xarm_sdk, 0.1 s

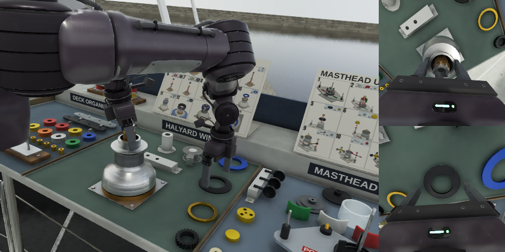R 598 -271 34, 0 0 -100, 99 -12 0, 110. L 432 -70 151, 18 -13 -98, -60 -80 0, 61. Base. Camera -148 -561 501, 82 44 -37, 50 -86 8
right.set_servo_cartesian([598.5, -271.1, 34.1, -179.8, 0.1, 83.0])
right.set_gripper_position(850)
left.set_servo_cartesian([432.4, -69.9, 150.6, -179.9, -12.6, -37.1])
left.set_gripper_position(475)
base.move(0.0, 0.0, 0.0)

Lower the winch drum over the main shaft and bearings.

right.set_servo_cartesian([598.2, -271.0, 23.0, -179.8, 0.1, 83.0])
left.set_servo_cartesian([431.9, -69.7, 151.0, -179.9, -12.6, -37.1])
left.set_gripper_position(591)
base.move(-0.1, 0.0, 0.0)
